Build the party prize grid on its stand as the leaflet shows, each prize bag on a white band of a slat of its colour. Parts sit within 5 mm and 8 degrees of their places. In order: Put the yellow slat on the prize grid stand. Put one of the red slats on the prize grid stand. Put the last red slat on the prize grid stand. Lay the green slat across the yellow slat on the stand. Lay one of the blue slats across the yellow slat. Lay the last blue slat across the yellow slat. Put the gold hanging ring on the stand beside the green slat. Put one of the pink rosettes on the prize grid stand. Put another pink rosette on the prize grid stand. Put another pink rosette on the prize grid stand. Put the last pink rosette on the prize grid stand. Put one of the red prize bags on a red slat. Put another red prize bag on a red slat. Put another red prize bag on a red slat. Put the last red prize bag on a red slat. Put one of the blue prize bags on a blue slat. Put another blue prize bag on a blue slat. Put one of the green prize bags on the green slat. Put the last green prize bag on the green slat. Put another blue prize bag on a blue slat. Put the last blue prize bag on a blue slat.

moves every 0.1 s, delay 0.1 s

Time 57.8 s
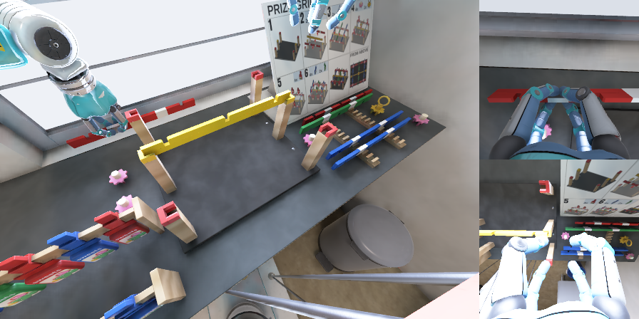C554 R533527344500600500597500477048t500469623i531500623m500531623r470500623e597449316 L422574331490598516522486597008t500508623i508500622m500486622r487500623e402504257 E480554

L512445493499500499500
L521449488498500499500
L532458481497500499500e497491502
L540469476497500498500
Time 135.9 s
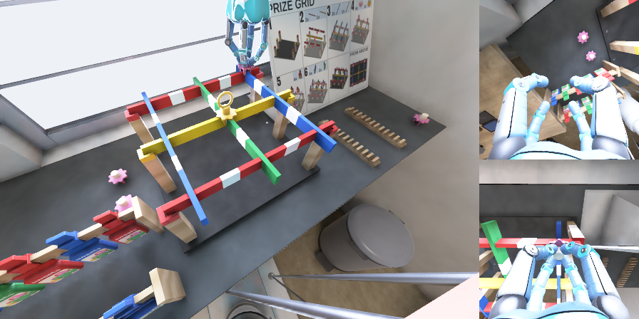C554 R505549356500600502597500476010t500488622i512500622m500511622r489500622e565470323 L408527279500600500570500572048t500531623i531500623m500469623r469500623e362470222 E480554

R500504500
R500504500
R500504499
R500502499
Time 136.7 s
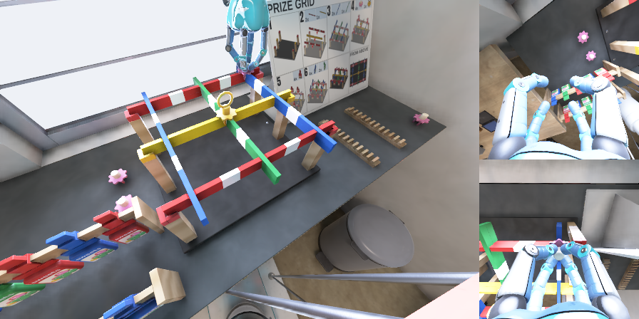C554 R504552356500600502597500476010t500488622i512500622m500511622r489500622e564471323 L408527279500600500570500572048t500531623i531500623m500469623r469500623e362470222 E480554

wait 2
Rt500509495i486500492m500486492r514500492
Rt500502499i497500499m500497499r503500499
Rt500499500i501500500m500501500r499500500
R501499500t500498500i502500500m500502500r498500500
Rt500497500i503500500m500503500r497500500
Rt500494500i506500500m500508500r493500500
Rt500493500i507500500m500510500r491500500
Rt500495500m500510500
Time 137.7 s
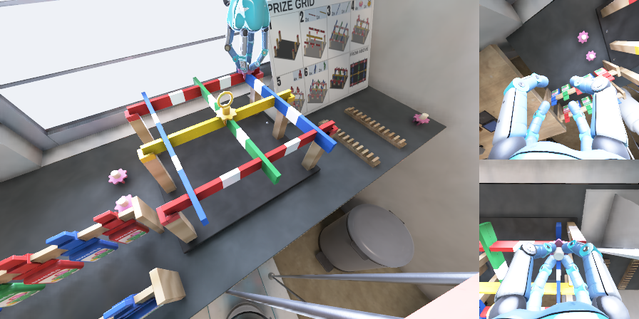C554 R505552356500600502597500476018t500483623i516500623m500515623r485500623e564471323 L408527279500600500570500572048t500531623i531500623m500469623r469500623e362470222 E480554

Rm500508500r496500500
R500497499t500496501i506500501m500508501r495500501
R500489499t500491501i511500501m500509501r489500501
R500479499m500506500r491500500
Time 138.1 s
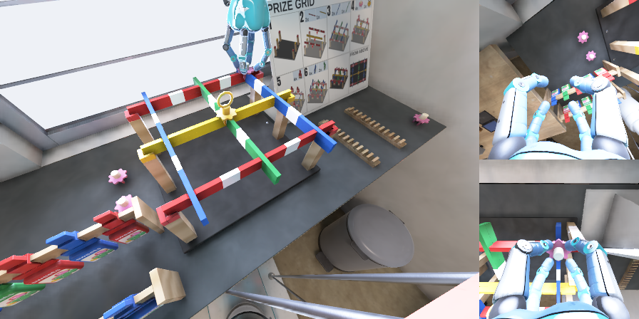C554 R505552356500600502597500476034t500478623i522500623m500525623r478500623e564471323 L408527279500600500570500572048t500531623i531500623m500469623r469500623e362470222 E480554

R500466499m500503500r494500500
R503457499
R516458498500501500500
R532468498
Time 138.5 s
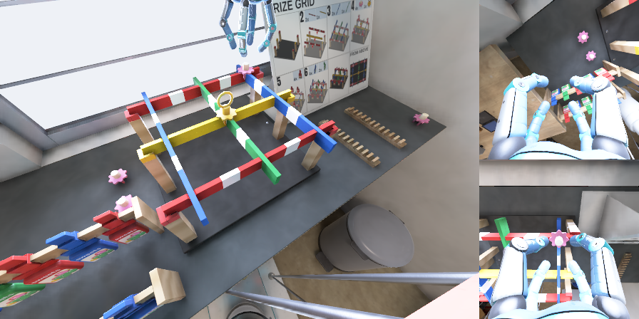C554 R505539356500600502597500476047t500470624i531500624m500531623r469500623e567464323 L408527279500600500570500572048t500531623i531500623m500469623r469500623e362470222 E480554

R547490498499502500500
R555510498499503500500
R559520497500503500500
R559520497500502500500
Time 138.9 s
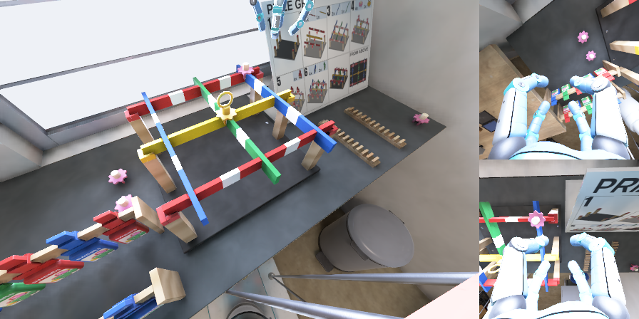C554 R523534356500600501596500473048t500470624i531500624m500531623r469500623e584459321 L408527279500600500570500572048t500531623i531500623m500469623r469500623e362470222 E480554

R559520497500502500500
R558520498500503500500
R558520498500503500500e534501483
R558520498500502500500
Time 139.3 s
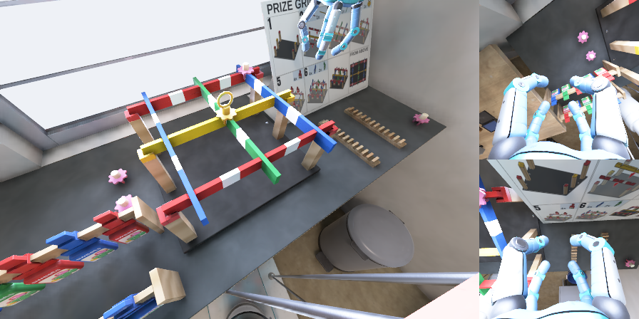C554 R549543355500600501595501470048t500470624i531500624m500531623r469500623e603461315 L408527279500600500570500572048t500531623i531500623m500469623r469500623e362470222 E480554

R558519498500502500500
R559519498500503500500
R559519498500503500500
R558520498500502500500
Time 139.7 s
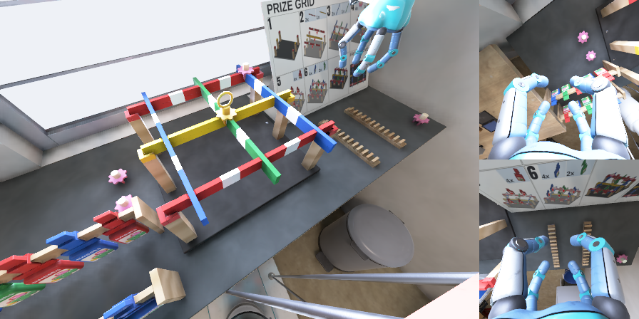C554 R574552354500600501594501466048t500470624i531500624m500531623r469500623e617462306 L408527279500600500570500572048t500531623i531500623m500469623r469500623e362470222 E480554

R558520498500502500500
R558519498500503500500
R558519499500503500500
R558519499500503500500
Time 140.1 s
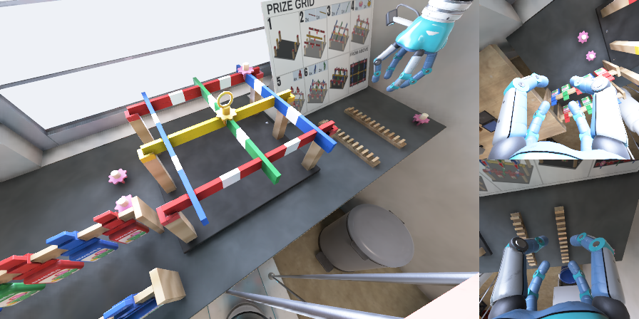C554 R600562353500600500593500463048t500470624i531500624m500531623r469500623e625464299 L408527279500600500570500572048t500531623i531500623m500469623r469500623e362470222 E480554

R559519499
R557519498500502500500
R551517498500502500500
R544514499501502500500
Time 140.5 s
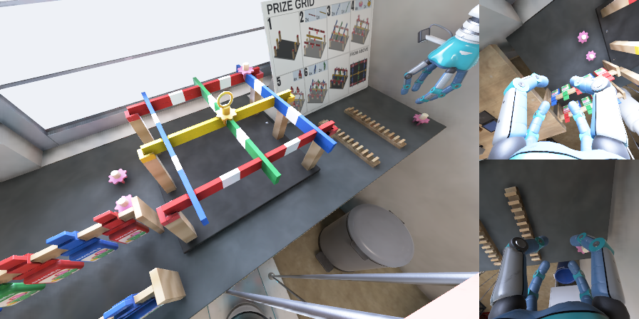C554 R625571352499600500591500459048t500470624i531500624m500531623r469500623e628470295 L408527279500600500570500572048t500531623i531500623m500469623r469500623e362470222 E480554

R532510499
R520506499
R510503499
R504501500
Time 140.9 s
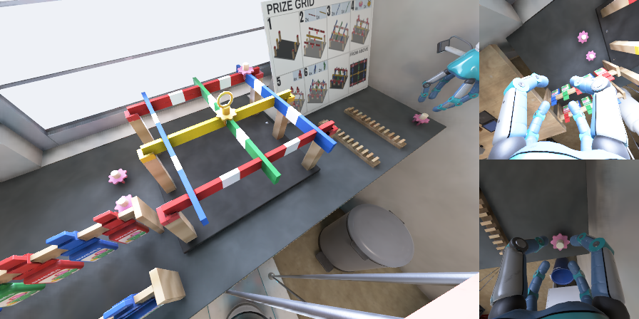C554 R640576351499600500591501458048t500470624i531500624m500531623r469500623e628477295 L408527279500600500570500572048t500531623i531500623m500469623r469500623e362470222 E480554

hold
hold
hold
R500501498t500506500i494500500m500495500r505500500
R500504497500499499500
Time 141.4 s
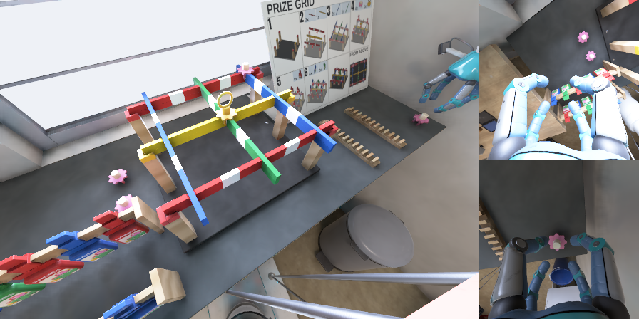C554 R641576351499600500591501458048t500470624i531500624m500531623r469500623e627478295 L408527279500600500570500572048t500531623i531500623m500469623r469500623e362470222 E480554

R500508496t500506500i494500500m500495500r505500500
R499510496500499500500t500506500i494500500m500495500r505500500e496504503
R499511497500499500500t500506500i494500500m500495500r505500500e495506503
R500511499t500506500i494500500m500495500r505500500
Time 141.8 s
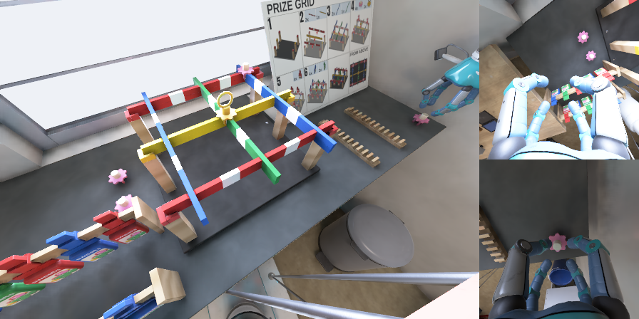C554 R640580350500600500591500459035t500477624i525500624m500525623r475500623e627480295 L408527279500600500570500572048t500531623i531500623m500469623r469500623e362470222 E480554

R501511498t500506499i494500499m500495500r505500500
R501508499t500506499i494500499m500495500r505500500
R500506499t500506500i494500500m500495500r505500500
R500504499i495500500m500495500r505500500
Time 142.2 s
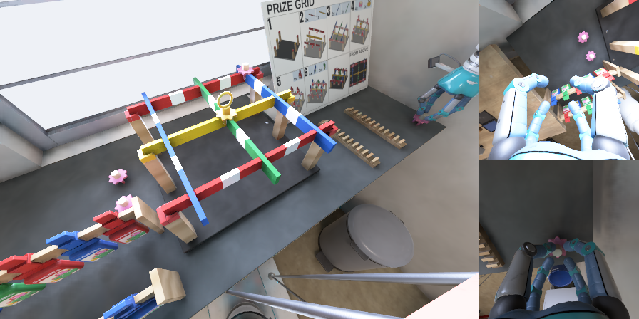C554 R641585349500600500592500460022t500485623i518500623m500519623r480500623e625484296 L408527279500600500570500572048t500531623i531500623m500469623r469500623e362470222 E480554

Rt500505500i495500500m500495500r505500500
Rt500505500i494500500m500495500r506500500
R500499500t500501500i495500500m500499500r506500500
Rt500502499i498500499m500497499r502500499
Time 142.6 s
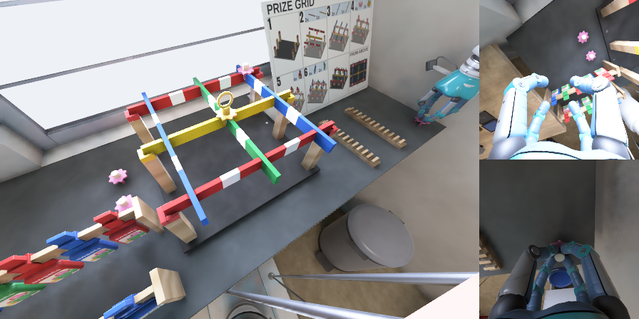C554 R641586349500600500591500460013t500489624i512500624m500515624r485500624e624485296 L408527279500600500570500572048t500531623i531500623m500469623r469500623e362470222 E480554

Rt500508495i490500494m500488494r511500494
Rt500515492i481500488m500479488r519500488
Rt500518489i476500484m500474484r524500484
Rm500474484
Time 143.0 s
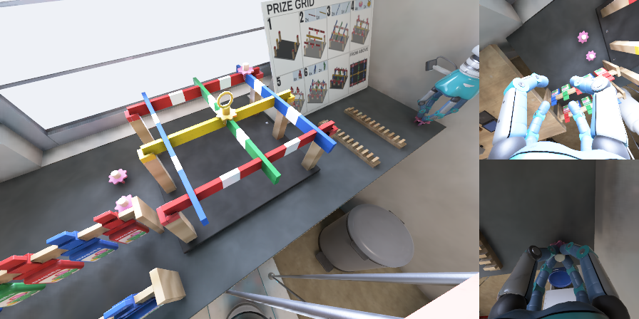C554 R640586349500600500591500460010t500491623i511500623m500515623r487500623e624486296 L408527279500600500570500572048t500531623i531500623m500469623r469500623e362470222 E480554

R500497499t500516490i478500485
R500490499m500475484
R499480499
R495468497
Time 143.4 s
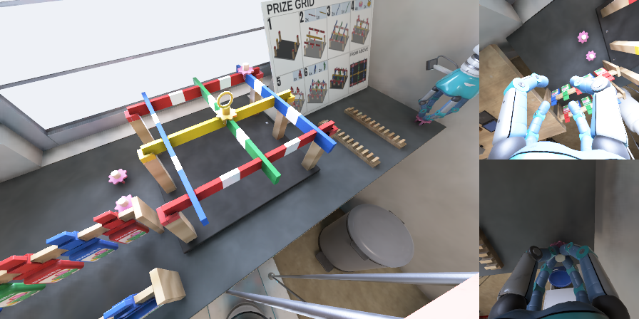C554 R640585349500600500592500460009t500492623i510500622m500515624r488500622e625484296 L408527279500600500570500572048t500531623i531500623m500469623r469500623e362470222 E480554

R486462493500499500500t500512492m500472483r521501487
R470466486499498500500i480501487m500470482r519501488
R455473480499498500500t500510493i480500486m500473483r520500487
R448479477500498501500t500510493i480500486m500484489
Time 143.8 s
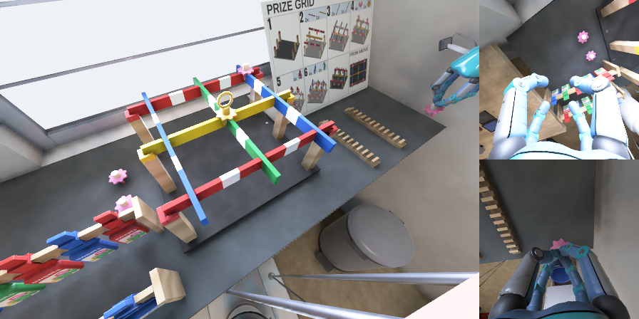C554 R634571347501600500592499461000t500497620i508500621m500506620r491500621e630469292 L408527279500600500570500572048t500531623i531500623m500469623r469500623e362470222 E480554

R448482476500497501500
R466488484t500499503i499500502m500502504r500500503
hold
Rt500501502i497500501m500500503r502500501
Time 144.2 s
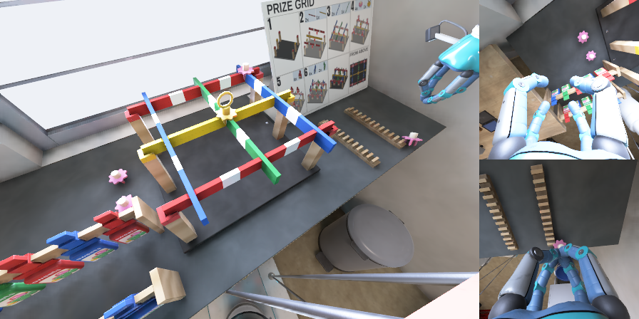C554 R614564339500600501593500464000t500496621i508500622m500506620r492500622e633460289 L408527279500600500570500572048t500531623i531500623m500469623r469500623e362470222 E480554

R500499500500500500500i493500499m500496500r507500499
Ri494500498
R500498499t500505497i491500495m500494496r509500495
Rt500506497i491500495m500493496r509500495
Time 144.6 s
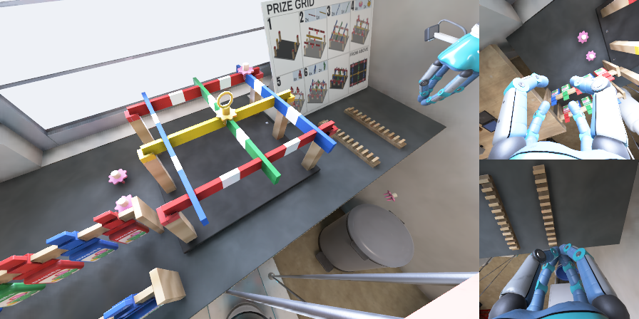C554 R614564339500600500593500464000t500495624i509500625m500507624r491500625e633460289 L408527279500600500570500572048t500531623i531500623m500469623r469500623e362470222 E480554

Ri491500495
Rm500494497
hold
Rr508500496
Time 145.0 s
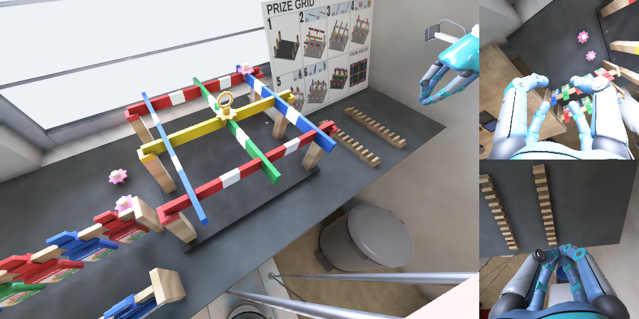C554 R614564338500600500593500464000t500496624i508500625m500507623r492500624e633459289 L408527279500600500570500572048t500531623i531500623m500469623r469500623e362470222 E480554

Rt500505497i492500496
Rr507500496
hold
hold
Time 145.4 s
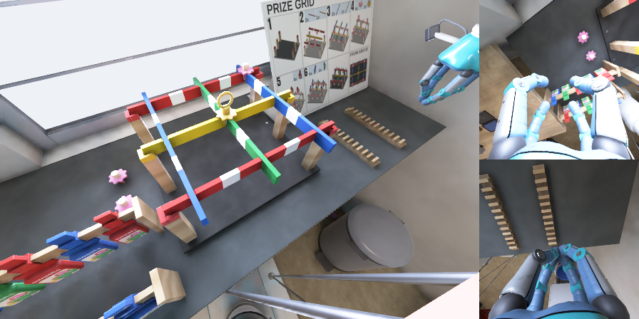C554 R614564338500600500593500464000t500496624i508500625m500507623r492500624e633459289 L408527279500600500570500572048t500531623i531500623m500469623r469500623e362470222 E480554

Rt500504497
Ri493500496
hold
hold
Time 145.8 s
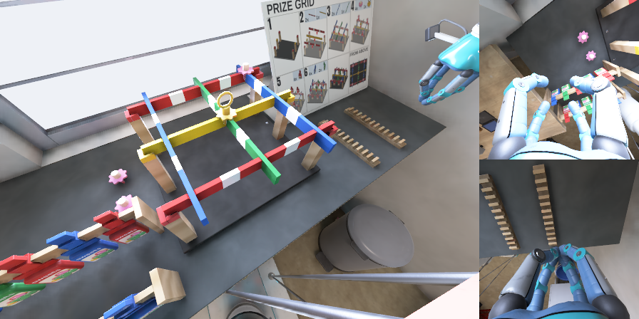C554 R614564338500600500593500464000t500495623i508500624m500507623r491500624e633460289 L408527279500600500570500572048t500531623i531500623m500469623r469500623e362470222 E480554

hold
R508499495501500500500t500503498i494500497m500495498r505500497
R517498489502499501500t500494500i503500499m500504500r496500499
R528498481503499502500t500481501i517500500m500517501r483500500
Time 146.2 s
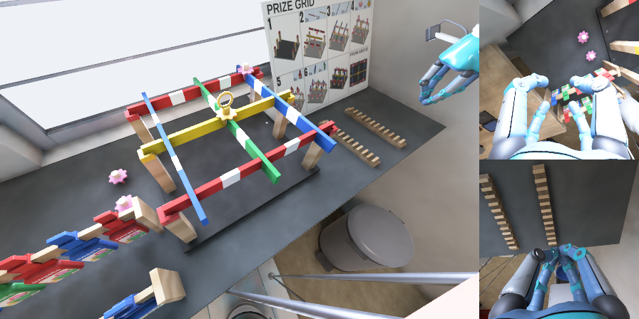C554 R615564338500600501593500464000t500495623i508500624m500507623r491500624e633459288 L408527279500600500570500572048t500531623i531500623m500469623r469500623e362470222 E480554

R537498476503499502500t500474500i523500499m500524500r477500500
R545498471504498502500i520500500
R550497469505498503500
R553497467505498503500
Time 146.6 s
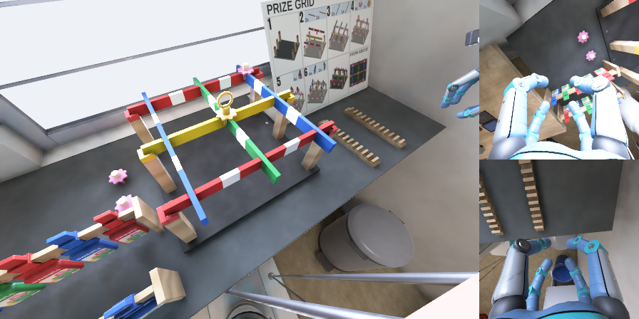C554 R630564328497600505594504466040t500472623i527500624m500525623r473500624e638454279 L408527279500600500570500572048t500531623i531500623m500469623r469500623e362470222 E480554

R552497468505498503500i502500500r499500500
R546498471505498502500
R539498476504498501500t500501500i500500499r501500499
R528498483503498501500i499500499
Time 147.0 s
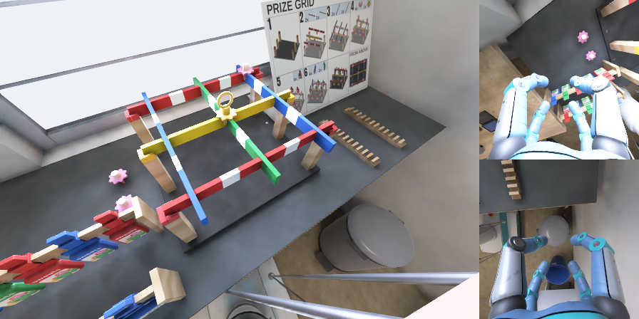C554 R652563314493599512595511469049t500468623i532500624m500531623r468500624e640449270 L408527279500600500570500572048t500531623i531500623m500469623r469500623e362470222 E480554

R518498489
R509499494501499501500
R504499497
hold
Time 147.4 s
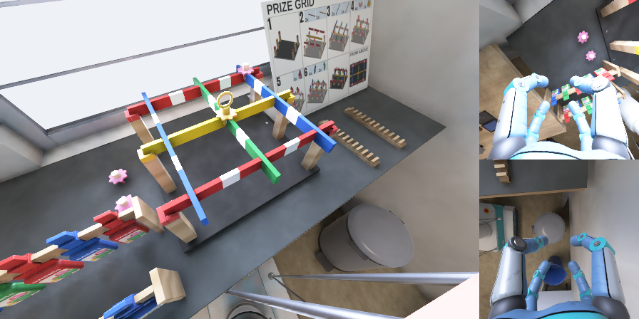C554 R660562309491598515595513471048t500469623i531500623m500531623r469500623e641448269 L408527279500600500570500572048t500531623i531500623m500469623r469500623e362470222 E480554

hold
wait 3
R499500500
hold
hold
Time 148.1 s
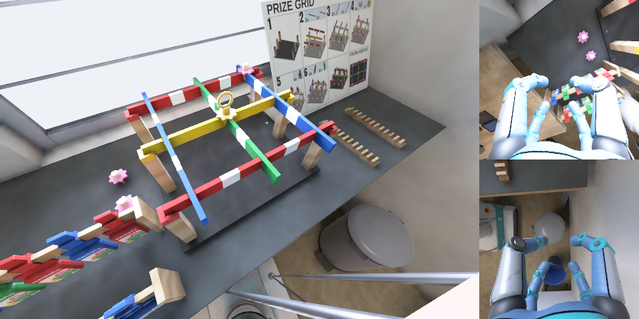C554 R661563308491598515595513472048t500469623i531500623m500531623r469500623e641449269 L408527279500600500570500572048t500531623i531500623m500469623r469500623e362470222 E480554

hold
hold
R500504499499500499500
R500512497499500498500
R501522494499500496500
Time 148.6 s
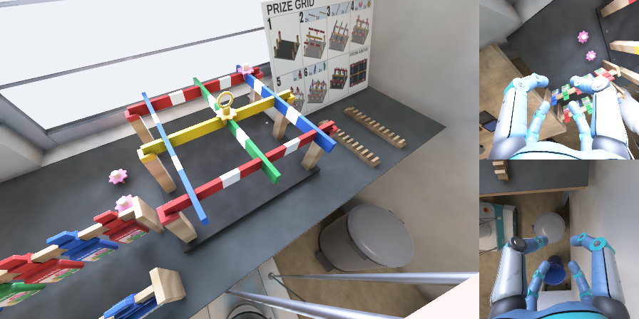C554 R660564308492599514595512472048t500469623i531500623m500531623r469500623e641449270 L408527279500600500570500572048t500531623i531500623m500469623r469500623e362470222 E480554

R500531491498500495500
R498540488498500494500
R496547484498499494500
R493553479499499494500
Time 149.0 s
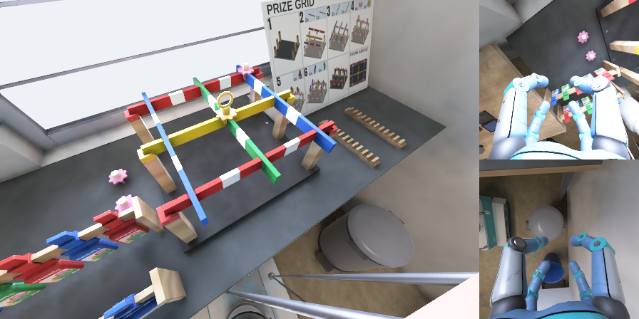C554 R660580304499599512596504472048t500469623i531500623m500531623r469500623e641458273 L408527279500600500570500572048t500531623i531500623m500469623r469500623e362470222 E480554

R488558473500499494500
R482561467501500495500
R477562460502501496500e496555491
R471560454504501498500e493555486
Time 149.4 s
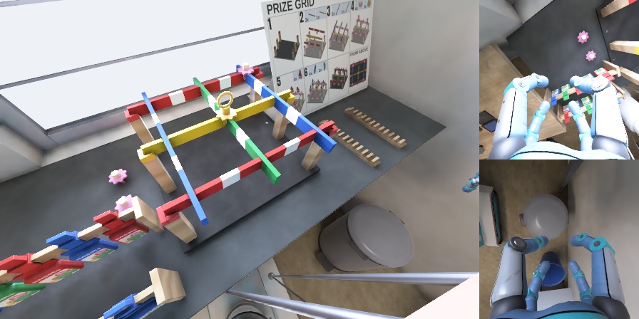C554 R654606291506599512596497473048t500469623i531500623m500531623r469500623e640478275 L408527279500600500570500572048t500531623i531500623m500469623r469500623e362470222 E480554

R464556449506502500500
R458551444506504502500
R455544441507505503500e486550468
R452536441508506504500
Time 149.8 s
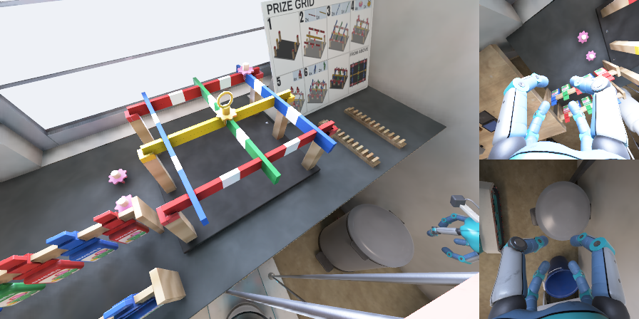C554 R636630269506598520595501468048t500469623i531500623m500531623r469500623e637502266 L408527279500600500570500572048t500531623i531500623m500469623r469500623e362470222 E480554

R451527443508507505500
R452519446507508505500
R454512451507508505500e481528465
R459507457507508504500
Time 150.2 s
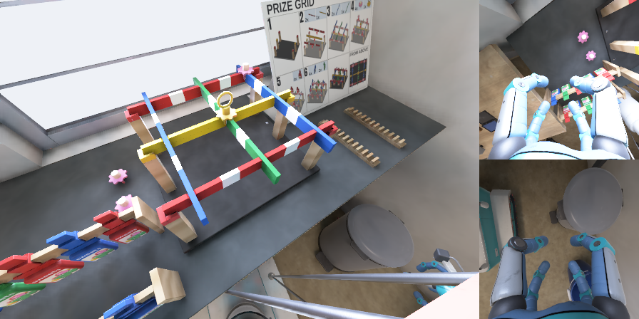C554 R615641245501595530590512459048t500469623i531500623m500531623r469500623e629519249 L408527279500600500570500572048t500531623i531500623m500469623r469500623e362470222 E480554

R465503464506508504500
R472500471504507504500
R480498480503505503500
R488498488502503501500
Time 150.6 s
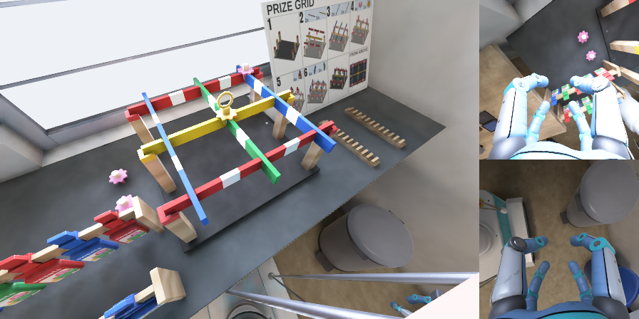C554 R600642231499593538584521451048t500469623i531500623m500531623r469500623e622527237 L408527279500600500570500572048t500531623i531500623m500469623r469500623e362470223 E480554

R494499495
hold
R500499500
hold
hold
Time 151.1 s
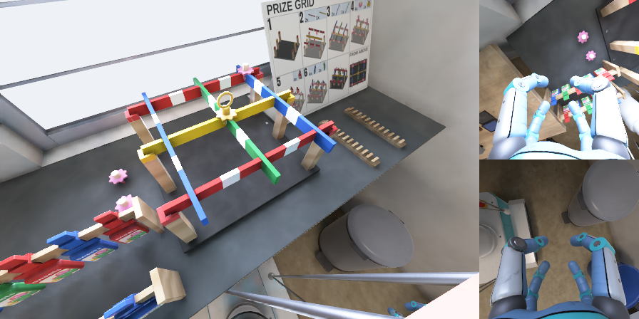C554 R598642229499592539583522449048t500469623i531500623m500531623r469500623e621528234 L408527279500600500570500572048t500531623i531500623m500469623r469500623e362470222 E480554

hold
E496500
E477495
E445489
E412482
E391477
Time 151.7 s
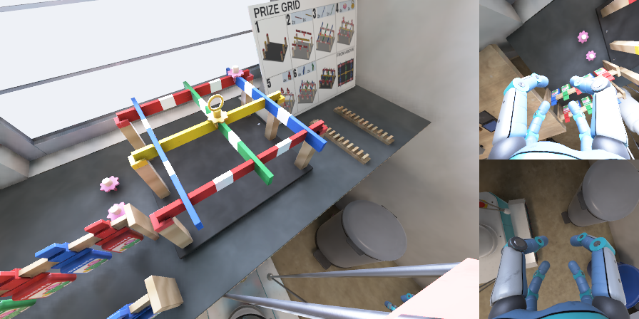C553 R597642237496592539587522457048t500469623i531500623m500531623r469500623e620528244 L404527271500600500563500577048t500531623i531500623m500469623r469500623e363470211 E475553

E387476
E403479
E436486
hold
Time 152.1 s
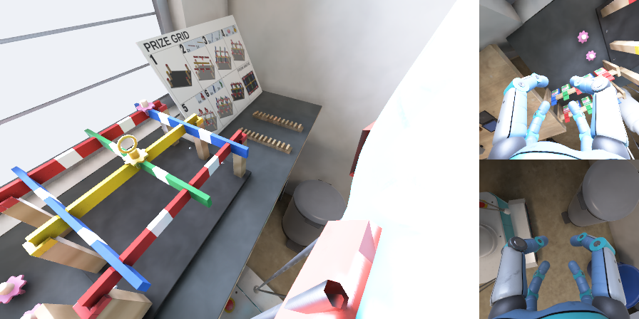C548 R584644279479592533598522500048t500469623i531500623m500531623r469500623e601530295 L396529223500600500522500597048t500531623i531500623m500469623r469500623e386472151 E449547

hold
hold
hold
hold
